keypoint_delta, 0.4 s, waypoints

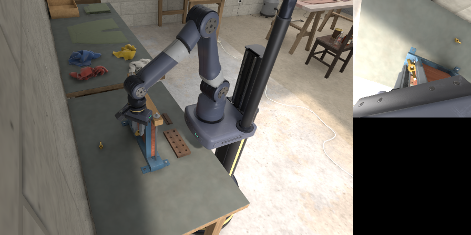R -109 720 708, 1 100 0, -91 1 41, 19. Base. Camera 1789, 5 67 75, 100 -7 0

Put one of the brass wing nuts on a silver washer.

R560425549482500512513500484 B500500500
